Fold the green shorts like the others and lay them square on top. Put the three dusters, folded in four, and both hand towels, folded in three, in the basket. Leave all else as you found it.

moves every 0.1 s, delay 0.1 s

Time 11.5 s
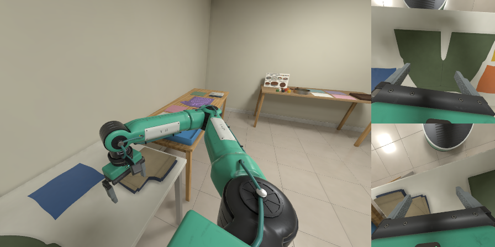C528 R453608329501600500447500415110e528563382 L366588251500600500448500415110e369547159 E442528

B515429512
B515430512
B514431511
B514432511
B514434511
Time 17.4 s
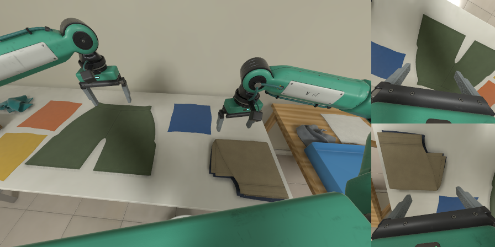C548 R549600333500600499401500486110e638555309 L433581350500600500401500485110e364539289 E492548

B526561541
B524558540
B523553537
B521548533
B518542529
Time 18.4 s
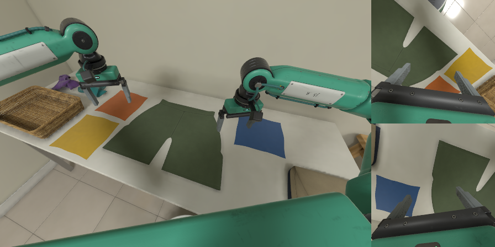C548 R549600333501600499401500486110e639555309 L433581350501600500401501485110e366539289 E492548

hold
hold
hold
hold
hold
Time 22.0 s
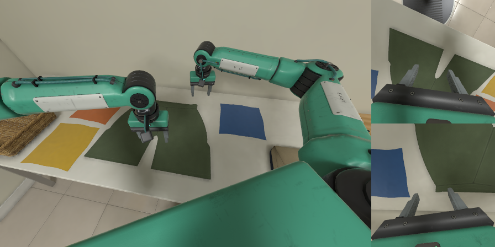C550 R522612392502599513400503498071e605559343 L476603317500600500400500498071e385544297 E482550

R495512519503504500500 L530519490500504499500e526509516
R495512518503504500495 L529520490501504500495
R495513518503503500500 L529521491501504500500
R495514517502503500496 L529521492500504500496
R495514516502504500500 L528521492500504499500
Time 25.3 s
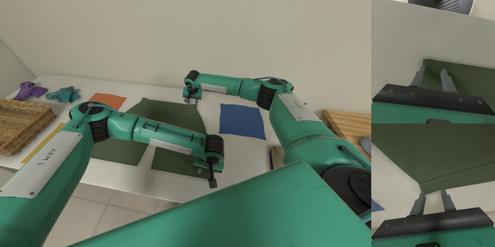C550 R515651418505597525402500519039e583577348 L524651306500600500402500519039e435574313 E482550

R499505496 L499507500
R499505496 L500506500
L500503500
hold
hold
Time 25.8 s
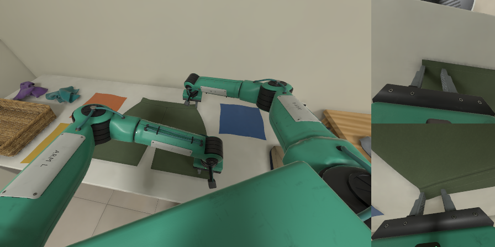C550 R514654417505597525402500519039e584578348 L524654306500600500402500519039e436576313 E482550

R500500499 L499500498
R500501499 L499501499
R500502499 L500502499
R499501499 L500502499
R499500498
hold
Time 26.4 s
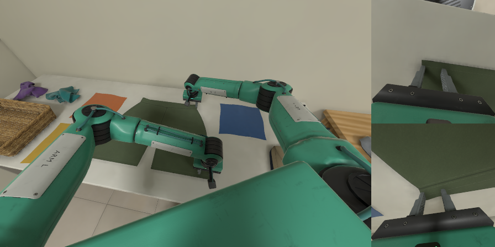C550 R515655417505597525402500519039e584578348 L524655306499600500402500519039e436576313 E482550

hold
R500499499
hold
R500501499
R500502499
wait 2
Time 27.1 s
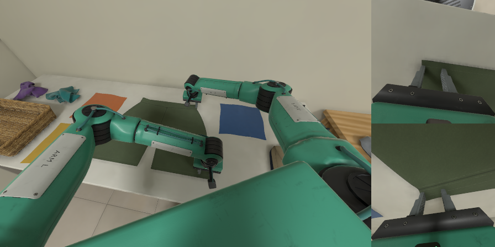C550 R515656417505597525402500519039e583579348 L524655306499600500402499519039e436576313 E482550

R500500499
R499502499501500500490 L499502499500501499490
R497501499501500500490 L497502499500501499490
R496501500500500500490 L495502499500500500490
R495501500500500500490 L494502500500500500490
R494501500500500500490 L494502500500500500490
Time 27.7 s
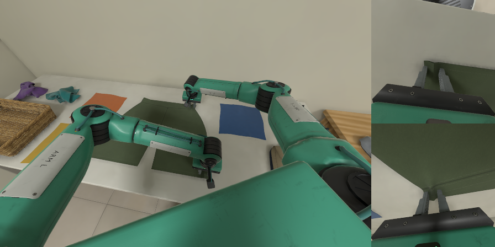C550 R514656417505597525402500519020e583579348 L523655307500600500402500519025e434576313 E482550

R494501500500500500490 L494502500500500500490
R495501500500500500494 L494502500500500500492
R495501501500500500495 L495502500
R495501501 L495502500
R496501500 L496502500
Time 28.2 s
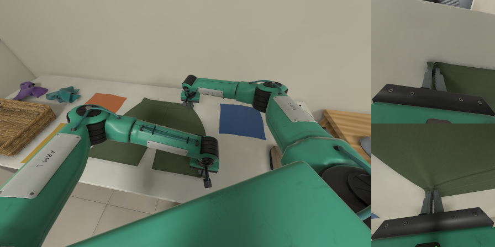C550 R511656418505597525402500519005e580579349 L521655307500600500402500520007e432576313 E482550

Le499499500
R499501499500500500490
hold
hold
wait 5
R498495500 L496494499500499500500
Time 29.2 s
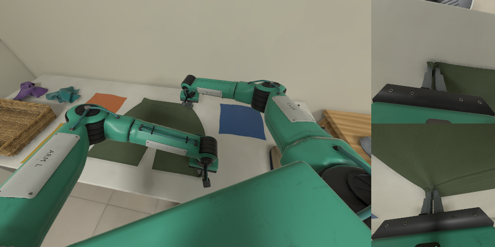C550 R510656418505597525402500519005e579580349 L520655307500600500402500520007e432575313 E482550

R496489500500499500500 L493485500
R494483500501498499500 L491476500500498500500
R493479500501498499500 L489471500500498500500
R493479500500498499500 L487470501500498500500e485479501
R492481500500498499500 L486471501500498500500e484479500
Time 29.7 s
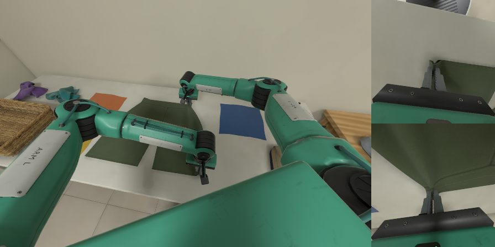C550 R508650418505597525401501517004e579577349 L516646308500600500401500517007e427570313 E482550

R491481501500498499500 L485471502500498500500
R491481500500498499500 L484471502500498500500
R491482500500498498500 L483472502499497499500
R490482501500498498500 L483473502
R490484501499498498500 L482473502500498499500
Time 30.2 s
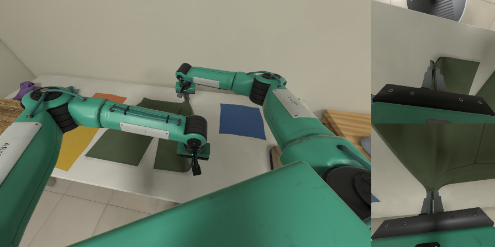C550 R504640419506597525401503513004e575572351 L508630309501600500401501513007e417559312 E482550

R490484501500498497500 L481474503500498498500
R489484501500499497500 L480474503499498497500
R488486500500499497500 L479475502499498497500
R489487500500498497500 L480477502499498498500
R490488500500498497500 L482480503499498498500
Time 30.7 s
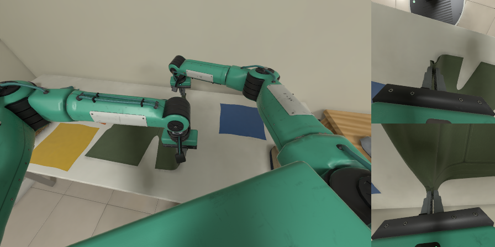C550 R499632420510596524401508511004e568568352 L498615311506600499401506509007e403553307 E482550

R493492501499499497500 L486484502
R494495500 L489489501500499499500
R497496499 L494494500
hold
hold
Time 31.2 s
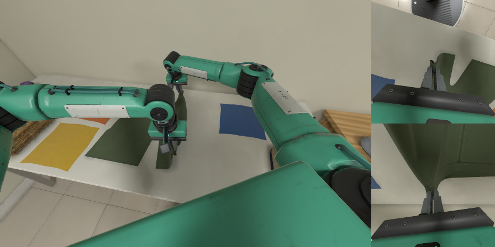C550 R495629421513596523401512509004e563565353 L491608313508600499401508507007e395550303 E482550

hold
hold
hold
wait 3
B500501500
B502505498
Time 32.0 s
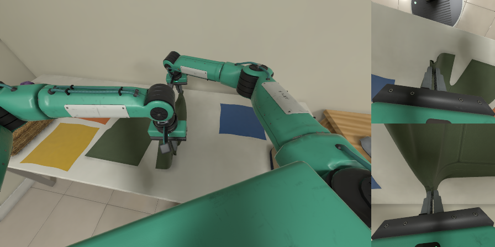C550 R495629421513596523401512509004e563565353 L491608313508600499401508507007e395550303 E482550

B504514494
B507523490
B510532486
B513540483
B516547479
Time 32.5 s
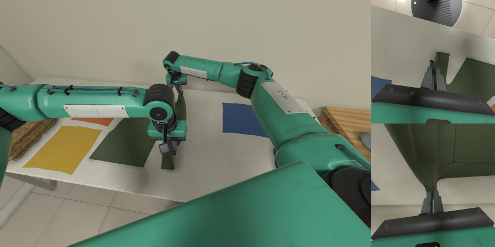C550 R494629421513596523401511509004e563565353 L490608313508600499401508507007e396550302 E482550

B518552477
B519557475
B520561473
B521563472
B522564472
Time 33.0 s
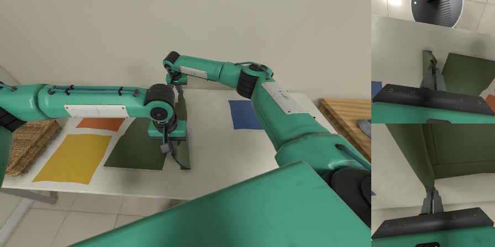C550 R495629421513596523401512508004e564565354 L491608313508600499401508507007e398550302 E482550

B522564472
B521562473
B519559474
B518554476
B516549478
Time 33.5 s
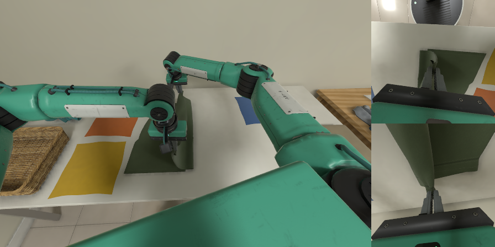C550 R495629421513596523401512508004e565565353 L491608313508600499401508507007e398550302 E482550

B514542481
B511535485
B508527489
B506518492
L502499499500500500500 B503508496
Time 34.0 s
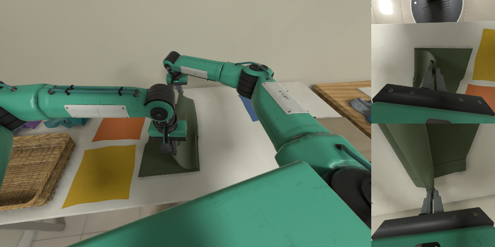C550 R495629420514596523401512508004e564565353 L491608313508600499401509507007e397550303 E482550

hold
L503499499
hold
hold
hold
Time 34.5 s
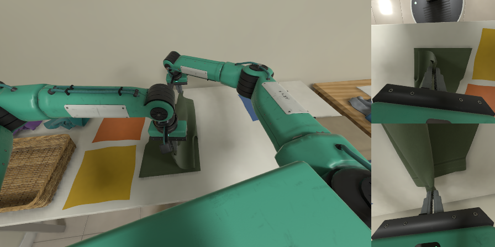C550 R495628421513596523401512508004e562565353 L491608313508600499401508507007e395550303 E482550

hold
hold
hold
hold
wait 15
R497502498501499498500 L494505498500499497500
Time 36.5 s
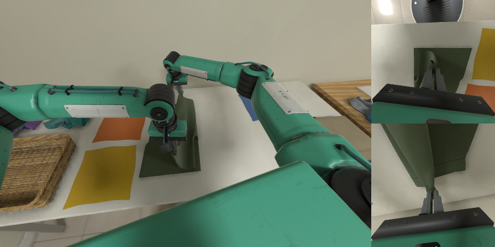C550 R495629421513596523401512508004e563565353 L491608313508600498401508507007e395550303 E482550

R494506498502498495500 L488511496501498493500
R490509497503498492500 L482516495501496489500
R488510497503497491500 L479519495501496487500
R488511497503497491500 L479521495501496487500
R490511497503498490500 L480522495501496487500
